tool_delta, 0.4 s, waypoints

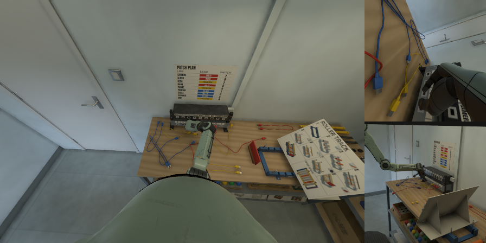R 78 852 625, 12 80 59, -97 -3 24, 8, tips 18 36 148, 22 76 151, 8 52 89, -13 48 80. Base. Head 2 51. Camera 944, 0 78 63, 100 0 0

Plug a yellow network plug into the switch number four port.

R520536461526520544499t501501501i499500500m500500499r500500500 B500500500
